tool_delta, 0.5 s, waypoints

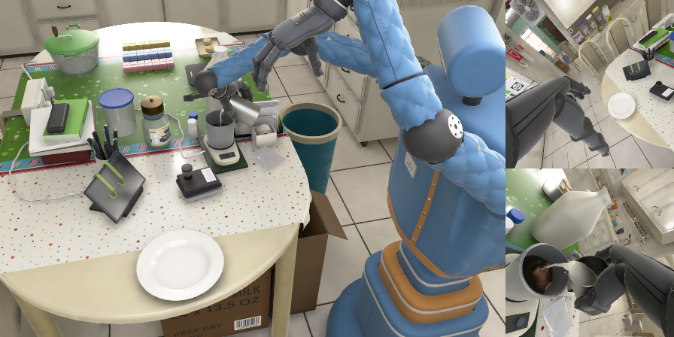R -41 851 1244, 39 92 6, 21 -16 96, 63, tips 18 6 124, 27 84 125, 6 88 125, -16 84 121. L 70 455 784, 0 100 0, 98 0 22, 96, tips 17 13 122, 29 -106 123, 6 -107 125, -18 -107 121. Camera 1025, 0 66 75, 100 0 0

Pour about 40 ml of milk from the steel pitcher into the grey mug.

R499500499500498500485t501538493i498478497m500487498r500495500 L500499500
